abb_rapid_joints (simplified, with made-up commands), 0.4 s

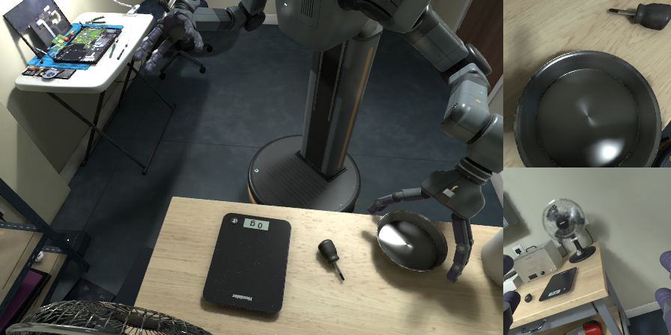R joints -18 31 8 134 -92 42 -114, 535 -85 1121, 65 76 -7, 68 -62 -40, 151, tips 22 -87 176, 22 87 176, -22 87 176, -22 -87 176. L joints -48 27 62 130 69 -77 71, 358 643 918, 55 0 -83, 0 -100 0, 151, tips 22 101 167, 22 -101 168, -22 -101 168, -22 101 168. Torso joints 635. Camera 832 707 1586, -37 -53 -77, -79 61 -3
T_ROB_R: MoveAbsJ [-17.9,30.7,7.7,133.7,-92.0,41.6,-114.0], v10, fine, tool0;
T_ROB_R: g_MoveTo 151.3;
T_ROB_R: Set_thumb [22.1,-87.4,176.0];
T_ROB_R: Set_index [22.1,87.2,176.1];
T_ROB_R: Set_middle [-22.1,87.2,176.1];
T_ROB_R: Set_ring [-22.1,-87.2,176.1];
T_ROB_L: MoveAbsJ [-48.2,26.8,62.1,130.0,68.6,-76.8,70.9], v10, fine, tool0;
T_ROB_L: g_MoveTo 151.3;
T_ROB_L: Set_thumb [22.1,100.6,167.5];
T_ROB_L: Set_index [22.1,-100.9,167.8];
T_ROB_L: Set_middle [-22.1,-100.9,167.8];
T_ROB_L: Set_ring [-22.1,100.9,167.8];
Set_torso [635.2];

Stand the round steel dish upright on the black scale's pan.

T_ROB_L: MoveAbsJ [-48.0,26.7,61.2,129.7,67.9,-76.1,70.9], v20, fine, tool0;
T_ROB_L: Set_thumb [22.1,96.6,170.5];
T_ROB_L: Set_index [22.1,-96.4,170.9];
T_ROB_L: Set_middle [-22.1,-96.4,170.8];
T_ROB_L: Set_ring [-22.1,96.4,170.9];
